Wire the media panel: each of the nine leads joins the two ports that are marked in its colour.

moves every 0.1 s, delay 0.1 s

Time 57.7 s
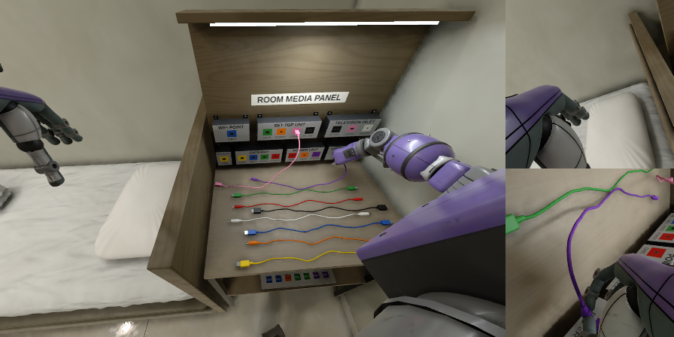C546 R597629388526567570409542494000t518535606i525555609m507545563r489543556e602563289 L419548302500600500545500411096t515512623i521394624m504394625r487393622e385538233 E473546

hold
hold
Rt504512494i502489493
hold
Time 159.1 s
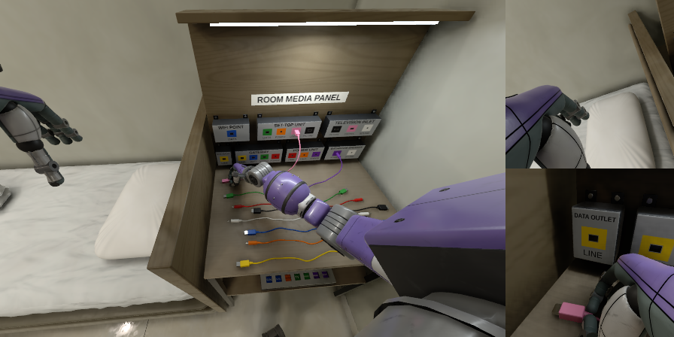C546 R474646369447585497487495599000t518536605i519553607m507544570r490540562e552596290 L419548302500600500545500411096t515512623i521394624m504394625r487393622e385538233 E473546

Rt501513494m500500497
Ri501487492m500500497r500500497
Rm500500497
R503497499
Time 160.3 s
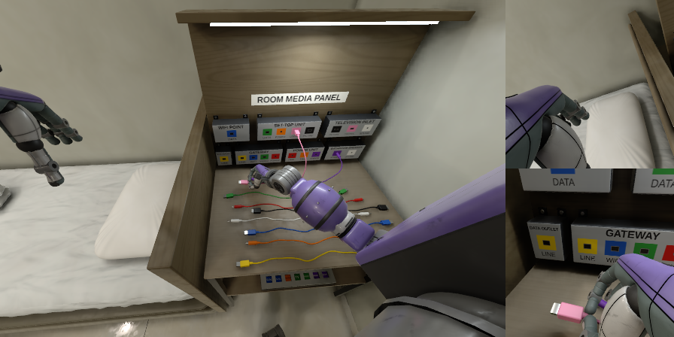C546 R498635357445584505505497600000t517537606i521553609m507545563r490543556e572599275 L419548302500600500545500411096t515512623i521394624m504394625r487393622e385538233 E473546

R554499478496517502500t502511494i499489493e529496461
R554500479496518501500i498490493
R553501481496519501500t502510495i500491494
R551501482496520501500i501492495
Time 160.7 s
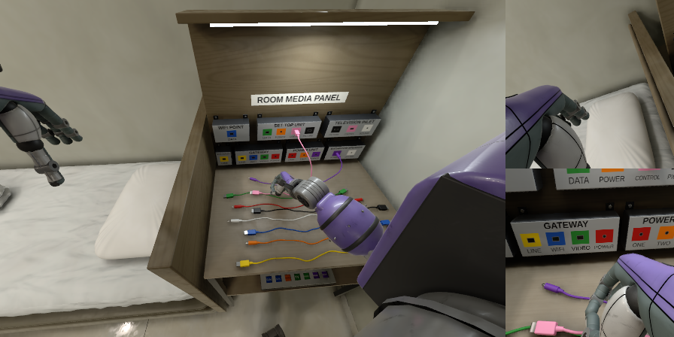C546 R520635349446583515529502596000t516540605i520549607m507545563r490543555e583598259 L419548302500600500545500411096t515512623i521394624m504394625r487393622e385538233 E473546

R541501487496517500500
R521501494i501492495
hold
hold
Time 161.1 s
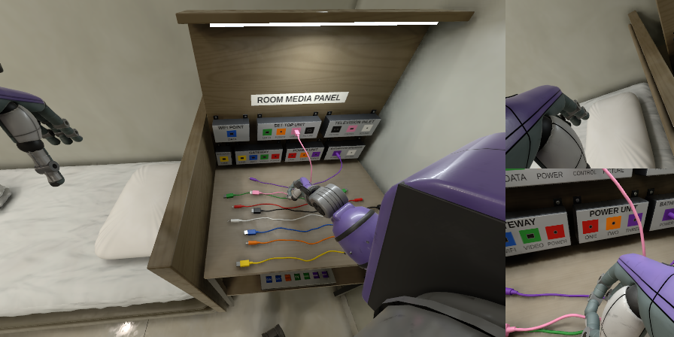C546 R533635345449583521546506589000t516541605i520550607m507545563r490543555e586597248 L419548302500600500545500411096t515512623i521394624m504394625r487393622e385538233 E473546

R491499501501497500500t502507497i501493496m500501499r500500499
R482498502502493499500t502503498i501498497m500500501r500500501
R475501504504488499500t501494501i499509500m500499505r500498505
R471504506504484498500t501485501i498519501m500499508r500496507
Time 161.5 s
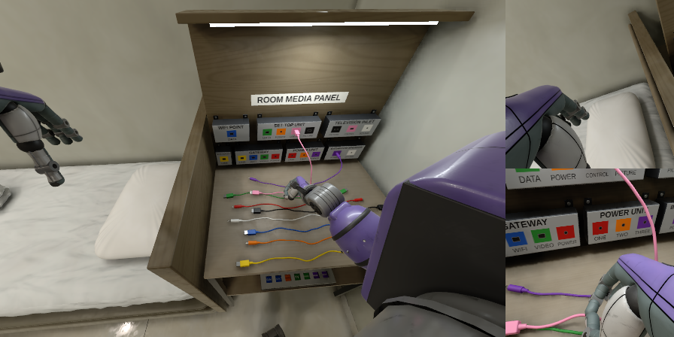C546 R527635346448583519538503592000t517540605i520552607m507545564r490543557e586598251 L419548302500600500545500411096t515512623i521394624m504394625r487393622e385538233 E473546

R470505506505481498500t500483501i498519501m499501508r500498506
R471504506505482497500i498513501m499500506r500499506
R471506505504484497500t500495500i499505500m500499505r500500505
R472507504503486498500r500500503
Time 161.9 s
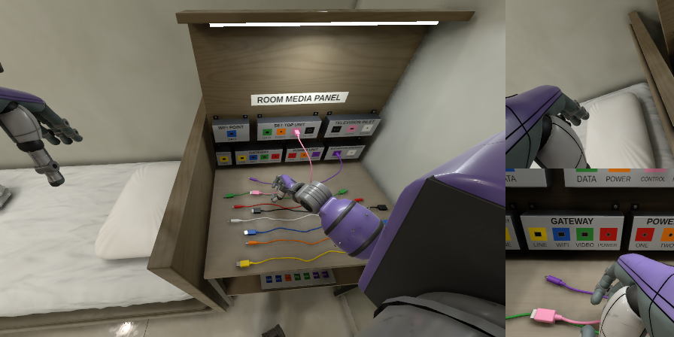C546 R517636347447584512517497599018t517524606i518570608m506545572r490540564e586596258 L419548302500600500545500411096t515512623i521394624m504394625r487393622e385538233 E473546

R480511502501491499500
R489512501t500501500i500499499
R496509500500499500500
hold
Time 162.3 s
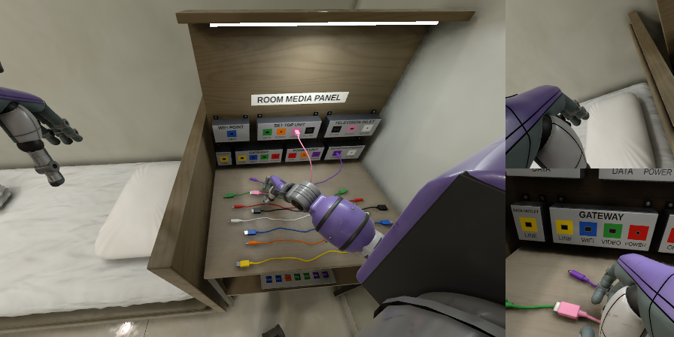C546 R509641348448585507506495600018t517524606i517570608m506544574r490540566e583597263 L419548302500600500545500411096t515512623i521394624m504394625r487393622e385538233 E473546

hold
hold
R497502505505501498500t500504500i500496500
R493504510509501496500
R492507508507501496500i500496500
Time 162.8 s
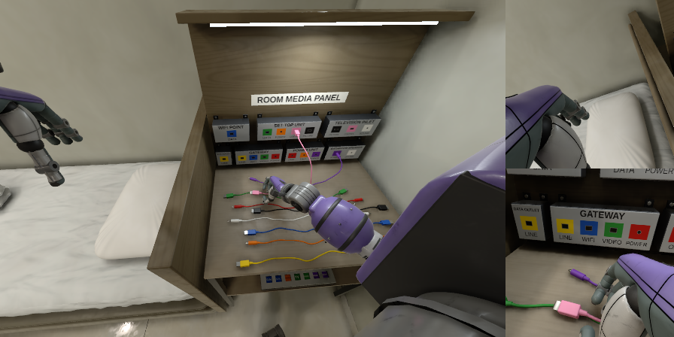C546 R509642350449585511506491599015t517526606i517568607m506544574r490540566e580599262 L419548302500600500545500411096t515512623i521394624m504394625r487393622e385538233 E473546

R495509503503500498500t500502500i500497500
R498508501i500500501
R500505501i500498499m500500499
R500503500i500499500m499500500
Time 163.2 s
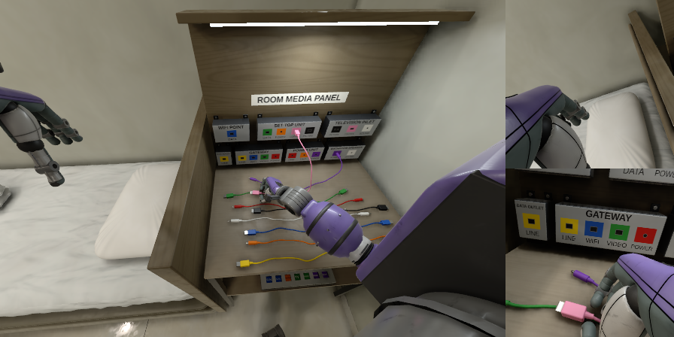C546 R507645351451586515506486599010t517529606i517565608m506544574r490540566e577601262 L419548302500600500545500411096t515512623i521394624m504394625r487393622e385538233 E473546

Rt500501499i500497499
Rt501505498i501494498m500500498r500500498
Rt500500501i500500501m501500500r500500501
Rm500500501r500500501
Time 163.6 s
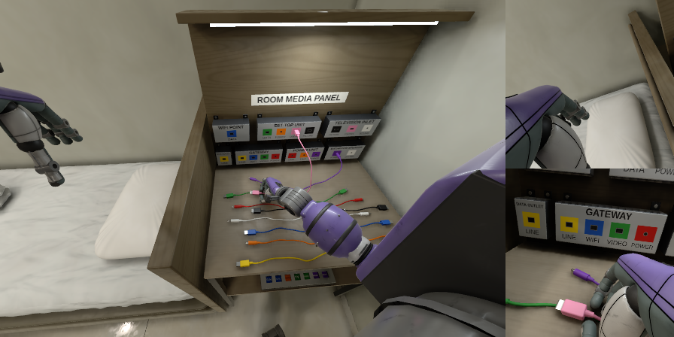C546 R507645351451586515506486599006t518531605i518561606m506543573r490540565e577601262 L419548302500600500545500411096t515512623i521394624m504394625r487393622e385538233 E473546

Rr500500501
R500501500t500498501i500501500
R499502500t500498501
hold
R499502500t500497502
hold
Rt499497502
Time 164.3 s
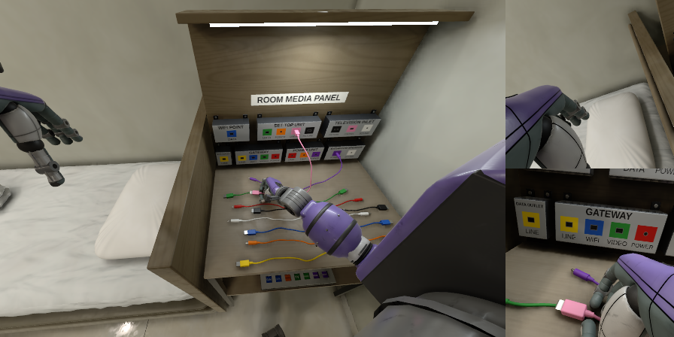C546 R507645352451586515506486599008t518530606i518564608m506543574r490540566e577601262 L419548302500600500545500411096t515512623i521394624m504394625r487393622e385538233 E473546

Rt499501501i500497500
Rt499504500i500495500
Rt500504500
Ri501495500
Rt500502500i501495500
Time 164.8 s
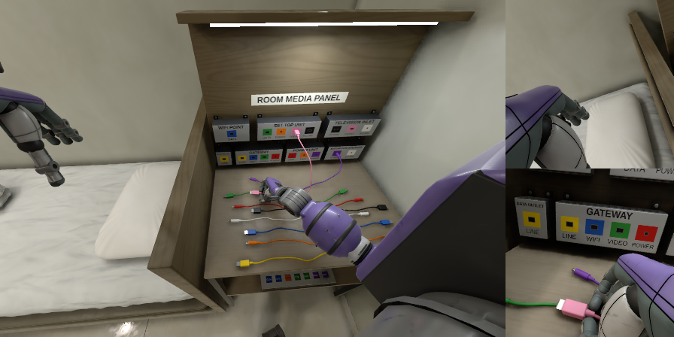C546 R507645351451586515506486599002t518534606i518559608m506543574r490540566e577601262 L419548302500600500545500411096t515512623i521394624m504394625r487393622e385538233 E473546

Rt499502500i500495500
Rt499502501i500495500
Rt499500499i500497498
Rt500505497i501494496m500500498r500500498
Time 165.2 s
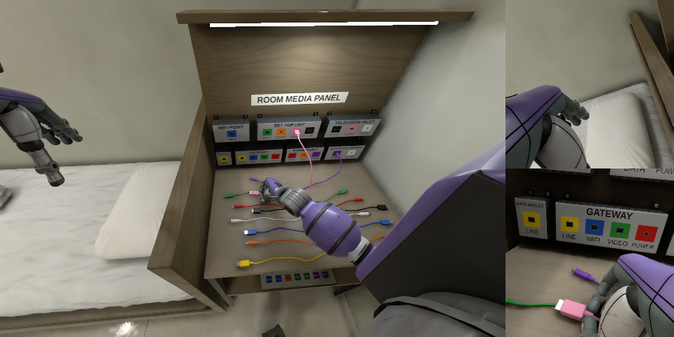C546 R507645351451586515506486599000t518536606i519555608m506543574r490540566e577601262 L419548302500600500545500411096t515512623i521394624m504394625r487393622e385538233 E473546

Rt500509495i502491494m500500497r500500497
Ri502491495m500500497r500500497
Rt500507498i501493497m500500497r500500497
Rt500504499i500496499m500500497r500500497
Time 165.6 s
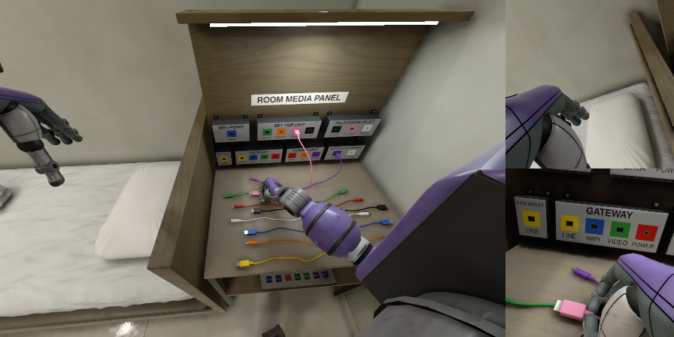C546 R507646351451586515506486599000t518537605i520553607m506543571r490540563e577601262 L419548302500600500545500411096t515512623i521394624m504394625r487393622e385538233 E473546

Rt500503499m500500497r500500497
Rt500504498i501495498m500500497r500500497
R500500500t500506497i501493496m500500497r500501497
R500497500t501508497i502492496m500500497
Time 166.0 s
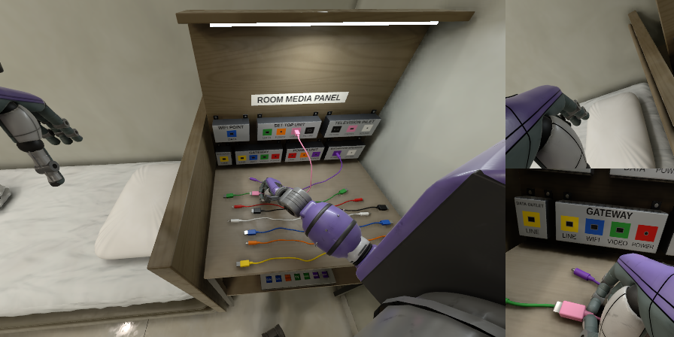C546 R507645351451586515506486599000t518537605i519553607m506543567r490541559e577601262 L419548302500600500545500411096t515512623i521394624m504394625r487393622e385538233 E473546

R500493500t500507497i501493496m500500497r500501498
R502487501t500504498i500496498r500501498
R503484500m500501498e509494504
R504482500r500501499
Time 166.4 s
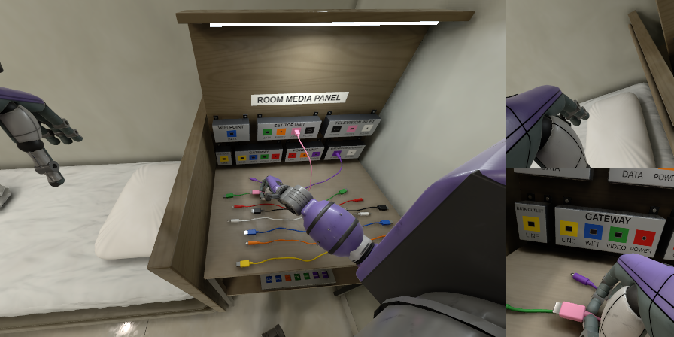C546 R507641351451586515506486599000t517536606i519553608m506543564r490542556e579600263 L419548302500600500545500411096t515512623i521394624m504394625r487393622e385538233 E473546

R505484500i501495498m500502499
R504490501
hold
hold
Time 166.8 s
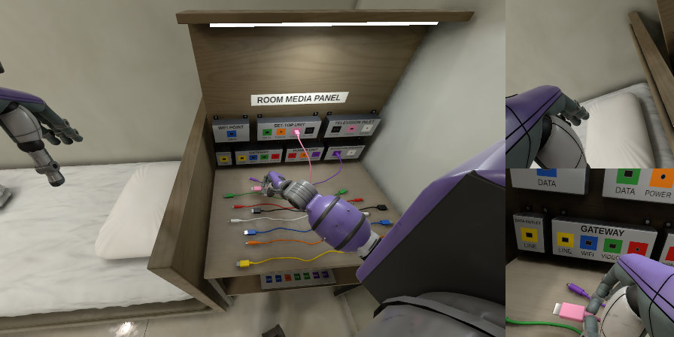C546 R509637352451586515506486599000t517536606i519553608m506545563r490543556e581598264 L419548302500600500545500411096t515512623i521394624m504394625r487393622e385538233 E473546

hold
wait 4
R509501496499502501500
R520501490498505501500
R533501483498509502500
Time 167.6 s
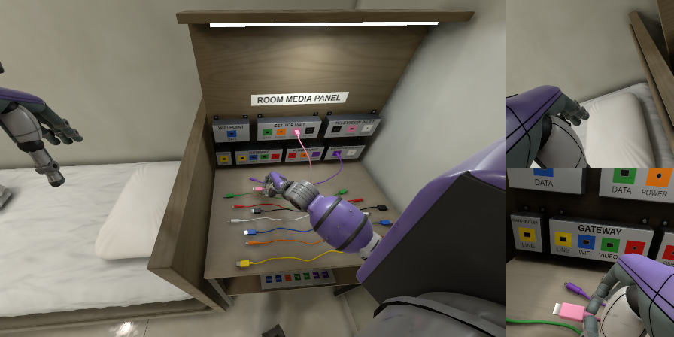C546 R513637350451586516509487599000t517536606i519553608m506545563r490543556e583598261 L419548302500600500545500411096t515512623i521394624m504394625r487393622e385538232 E473546

R542500479497512502500
R549498479496514503500t501506498i501495497
R553494480495516503500t501507497i501494496
R552491483495517503500t501508497i501493496e516487467
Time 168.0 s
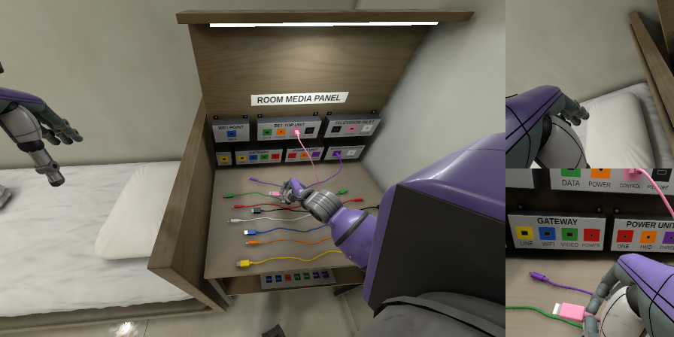C546 R529636343451585520525492596000t517536606i519553608m506545563r490543556e589595249 L419548302500600500545500411096t515512623i521394624m504394625r487393622e385538233 E473546

R549488487495518503500t501509496i502492495e512489473
R546486492495519504500t501510495i502491495e508491478
R543484496494520504500t501511495i501490494
R539483500495519503500t502511494
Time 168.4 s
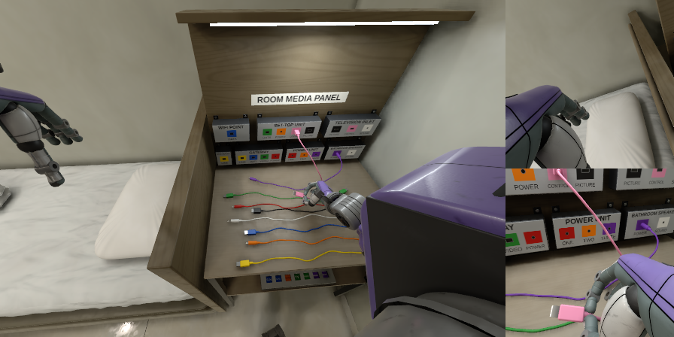C546 R551630338453584527552502585000t517537606i520552608m506545563r490543556e595590236 L419548302500600500545500411096t515512623i521394624m504394625r487393622e385538233 E473546

R537482503495519503500i501490494
R535482506495519503500
R533481509495519504500t502510495i501491495
R531481512495519503500t502509495i502492495e500503516
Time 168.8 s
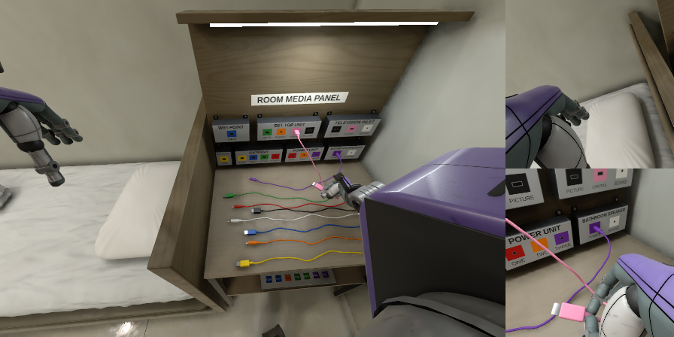C546 R566622340457584533573511567000t516537606i519552608m506545563r490543556e594591236 L419548302500600500545500411096t515512623i521394624m504394625r487393622e385538233 E473546

R530480515496519503500t502505497i501495497e501502522
R530480518496519503500e501501528
R529479521496519503500e500501533
R529479525496519503500e500498539
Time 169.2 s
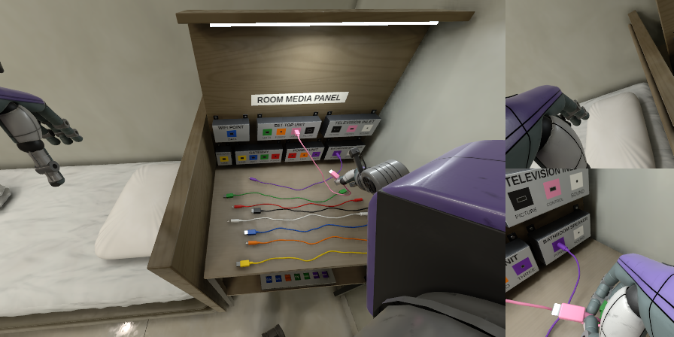C546 R578614347462584539588518545000t516537606i519552608m506545563r490543556e594591247 L419548302500600500545500411096t515512623i521394624m504394625r487393622e385538233 E473546

R530478530496520503500e501495544
R530478535496520503500e501490550
R529478539496519503500e500486553
R527479542497517503500t502507497i502493496e498481553
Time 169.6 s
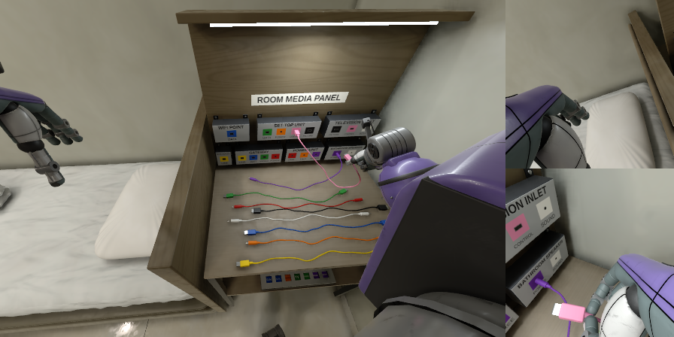C546 R591605361470585544595525518000t517536606i519552608m506545563r490543556e595588267 L419548302500600500545500411096t515512623i521394624m504394625r487393622e385538233 E473546

R525480543497516503500t502508496e497477551
R519484540498513502500t502509496i501491495
R514489535499510501500t502510495
R508493528499506500500t502511494i499490494
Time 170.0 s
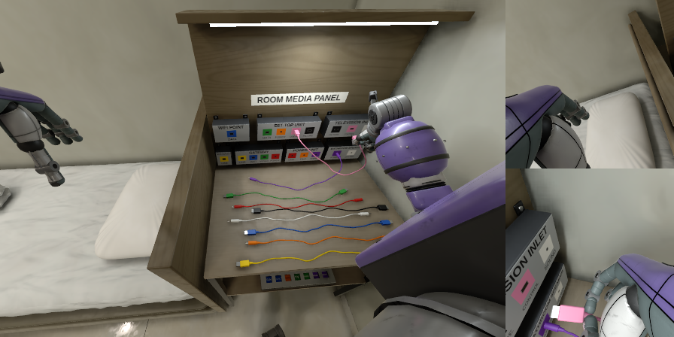C546 R599599376475585546596528500000t517537606i522552608m506545563r490543556e593581282 L419548302500600500545500411096t515512623i521394624m504394625r487393622e385538233 E473546

R504497520
R501499511t502510495i499492495
R500500504501500500500t502507497i500494496
Rt502506498i500495497
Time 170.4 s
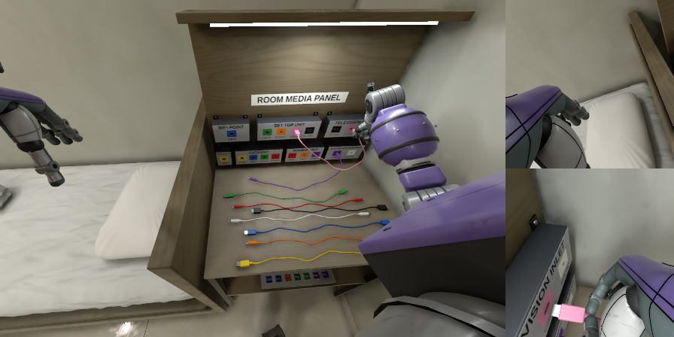C546 R601598383476585546596528497000t516537606i520552608m506545563r490543556e591576291 L419548302500600500545500411096t515512623i521394624m504394625r487393622e385538233 E473546

hold
hold
Rt502506497
hold
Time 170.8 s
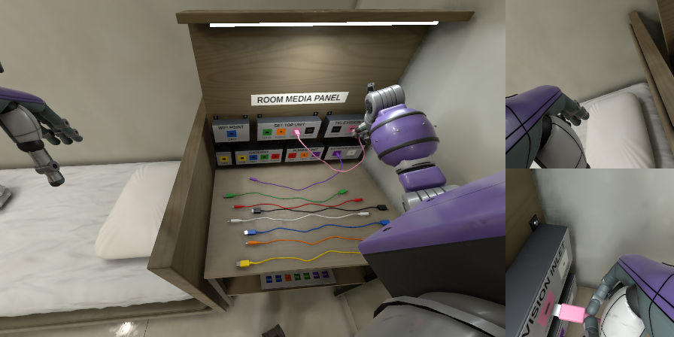C546 R601598383476585547596529497000t516537607i519552608m506545563r490543556e591576291 L419548302500600500545500411096t515512623i521394624m504394625r487393622e385538233 E473546

hold
hold
R500503503
R501505505
R501504506
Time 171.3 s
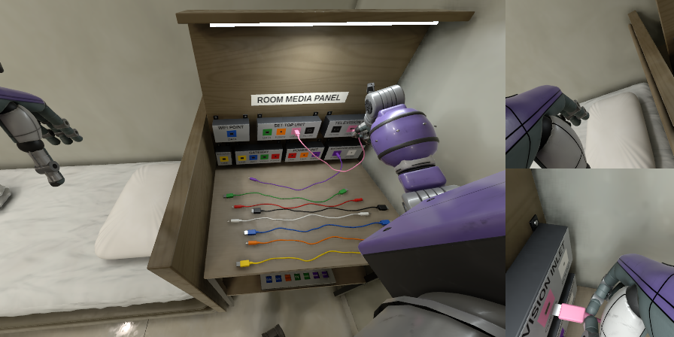C546 R601598384476585547596529497000t516537607i519552608m506545563r490543556e591576291 L419548302500600500545500411096t515512623i521394624m504394625r487393622e385538233 E473546

R500501506
R499500505
R499499505
Rt502507497i501493496
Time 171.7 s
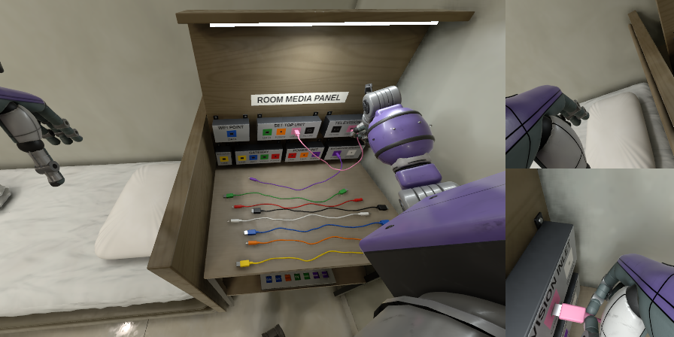C546 R601599386476585546596529497000t516537607i519552608m506545563r490543556e590575292 L419548302500600500545500411096t515512623i521394624m504394625r487393622e385538233 E473546

R500500503t503508496
Rt503509496i502491495
Rt503510495i502491494
Rt503511494i502490493
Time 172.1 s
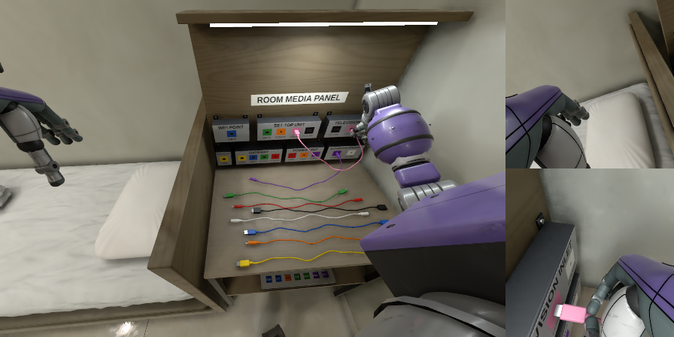C546 R601599387476585547596529497000t515537606i519552608m506545563r490543556e589575293 L419548302500600500545500411096t515512623i521394624m504394625r487393622e385538233 E473546

Ri502489493
hold
R499498502498500502500
R498496502496501503500
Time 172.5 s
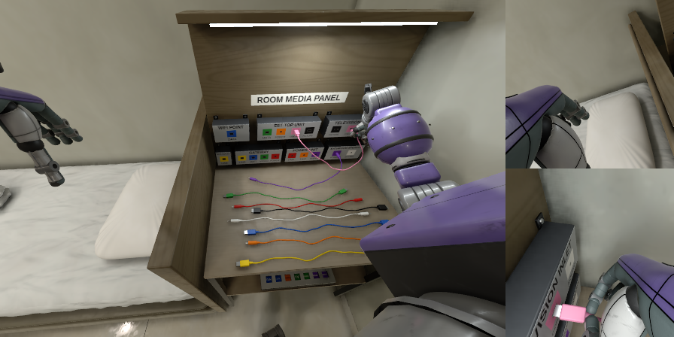C546 R601599386476585547596529496000t516537606i520552608m506545563r490543556e589575293 L419548302500600500545500411096t515512623i521394624m504394625r487393622e385538233 E473546

R498495503495502504500
R498495503494502504500
R498495504495501505500
R498495504495501504500
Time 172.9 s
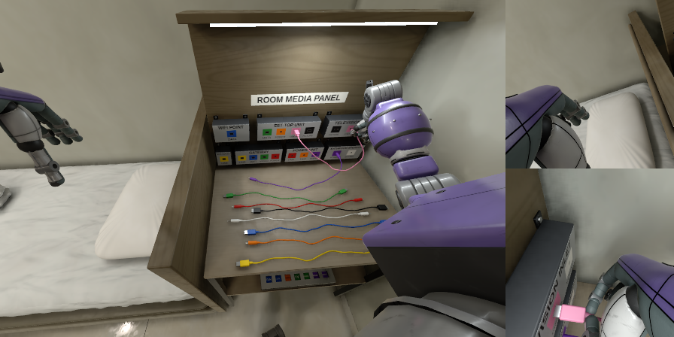C546 R600598386472587540594534491000t516537606i520552608m506545563r490543556e588571298 L419548302500600500545500411096t515512623i521394624m504394625r487393622e385538233 E473546

hold
hold
R499499505
hold
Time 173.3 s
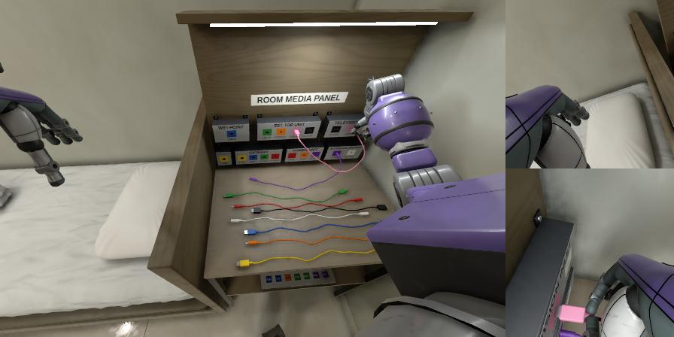C546 R600597386470588537593536489000t516537606i520552608m506545563r490543556e587570299 L419548302500600500545500411096t515512623i521394624m504394625r487393622e385538233 E473546

hold
R498499504
hold
hold
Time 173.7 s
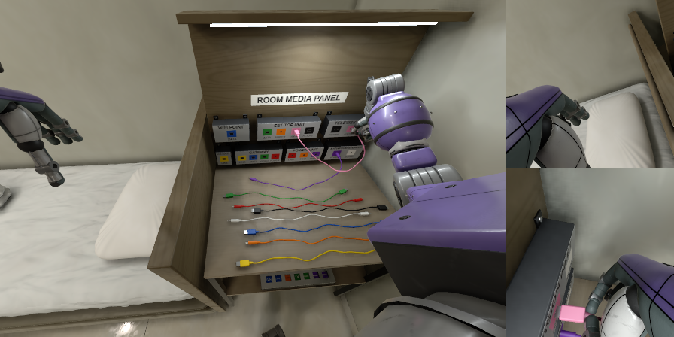C546 R600597386470588537593536489000t516537606i520552608m506545563r490543556e587570300 L419548302500600500545500411096t515512623i521394624m504394625r487393622e385538233 E473546

hold
hold
R498500505
hold
R497499506
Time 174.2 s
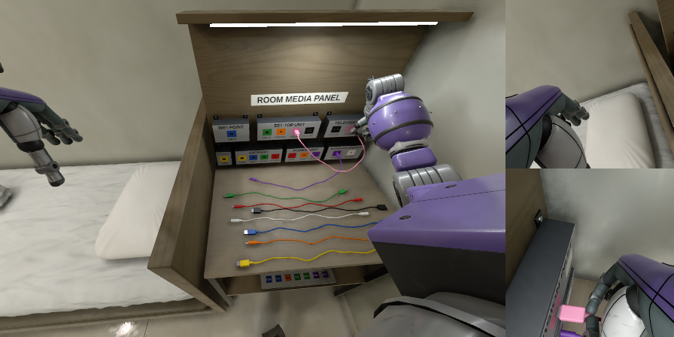C546 R600597386470588537593536489000t516537606i520552608m506545563r490543556e587570300 L419548302500600500545500411096t515512623i521394624m504394625r487393622e385538233 E473546

R497498508
R497499509
R497499509
R496499509
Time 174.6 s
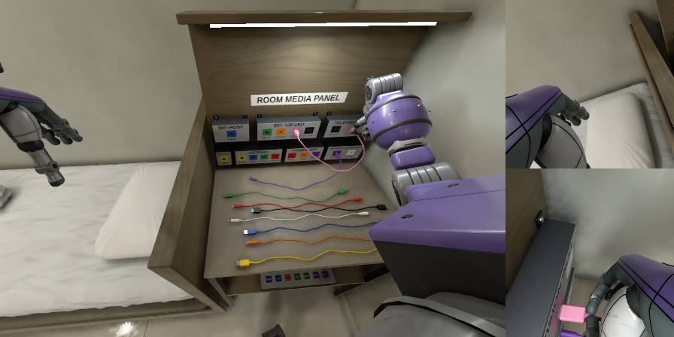C546 R600597387471588537593536489000t516538606i520553608m506545563r490543556e586570301 L419548302500600501545500411096t515512623i521394624m504394625r487393622e385538233 E473546

hold
hold
hold
hold
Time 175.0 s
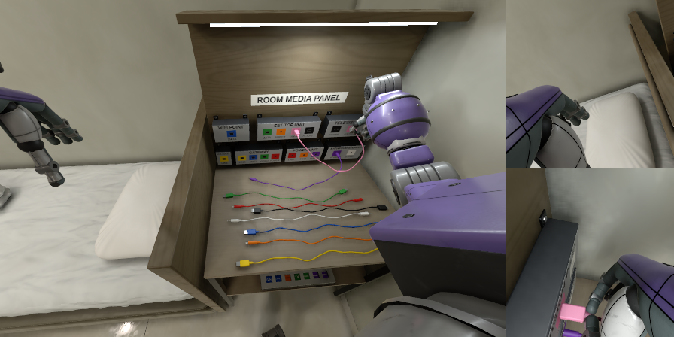C546 R599597388471588537593536489000t516538606i520553608m506545563r490543556e586569301 L419548302500600500545500411096t515512623i521394624m504394625r487393622e385538233 E473546

hold
R498499504
R499500502
R499500500
R499500499
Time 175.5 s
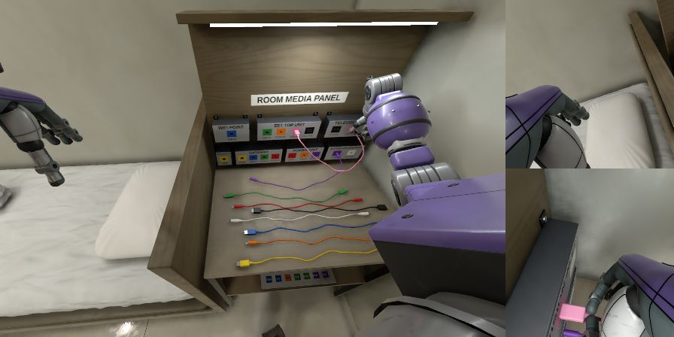C546 R600597387470588538593536489000t516538606i520553608m506545563r490543556e586570300 L419548302500600500545500411096t515512623i521394624m504394625r487393622e385538233 E473546

R499500499
hold
hold
Rt503509495i501491494
R499500500t502502498i500499497m500499505r500499504
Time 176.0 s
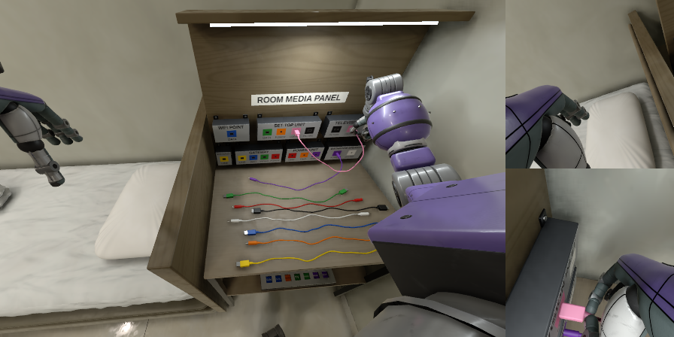C546 R599597387470588538593536489000t516538606i520553608m506545563r490543556e586570300 L419548302500600500545500411096t515512623i521394624m504394625r487393622e385538232 E473546

Rt502494500i499510499m500500507r500500507
Rt501490502i498513500m500499509r500500507
Rt501489502i498513500m500499506r500499506
Rt500493501i499506501m500499505r500498504
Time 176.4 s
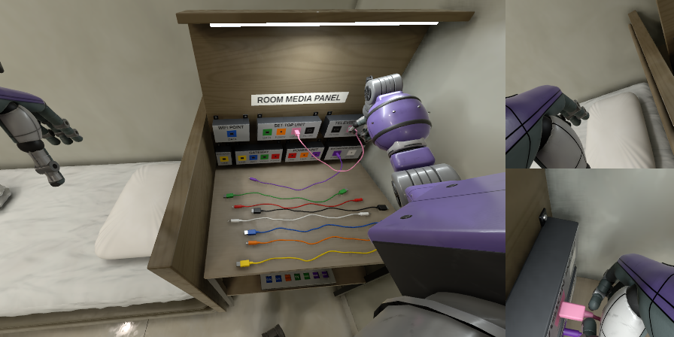C546 R599597387470588538593536490010t517529607i518565607m506544572r490542564e586570300 L419548302500600500545500411096t515512623i521394624m504394625r487393622e385538233 E473546

Rt500498499i500501500m500500502
Rt500501499
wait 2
R503492495
R505486487
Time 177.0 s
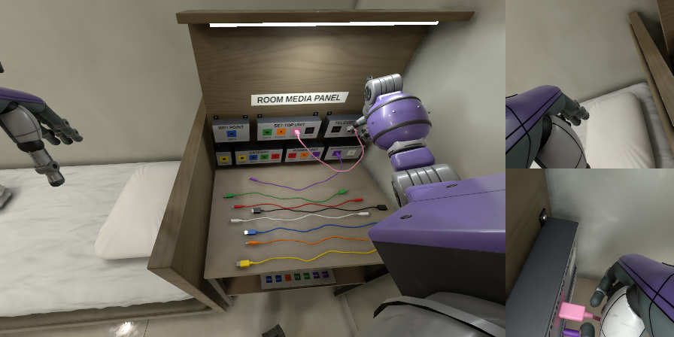C546 R599597387470588538593536490013t518527607i518566608m506544574r490540566e586570300 L419548302500600500545500411096t515512623i521394624m504394625r487393622e385538233 E473546

R503486474502496499500
R496493463504492498500
R486503456506490496500
R477513454507488496500e510533448
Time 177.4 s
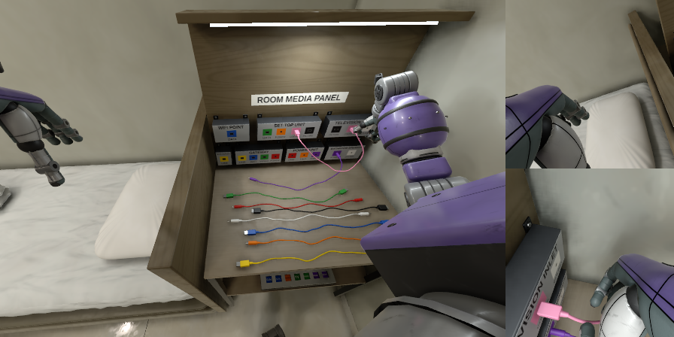C546 R599593375470587539594534497012t518528607i518566608m506544574r490540566e593577286 L419548302500600500545500411096t515512623i521394624m504394625r487393622e385538233 E473546

R469521459507487495500e503532449
R463525464507485494500e498529451
R459525473508485494500e495523457
R456525478508484493500
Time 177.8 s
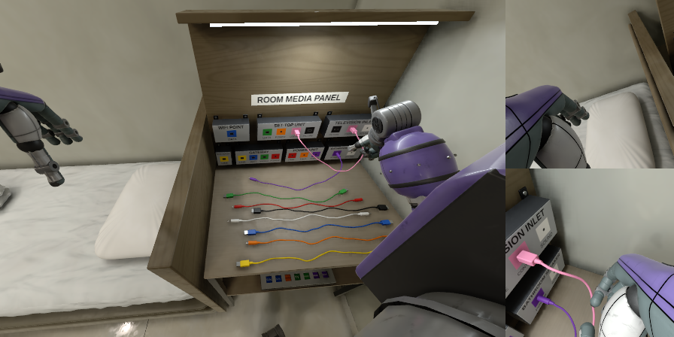C546 R589599361469585542595527515012t518528607i518566608m506544574r490540566e594586271 L419548302500600500545500411096t515512623i521394624m504394625r487393622e385538233 E473546

R458523484507483493500
R458523487506483493500
R459521490506483493500
R457522492505482493500e498504485
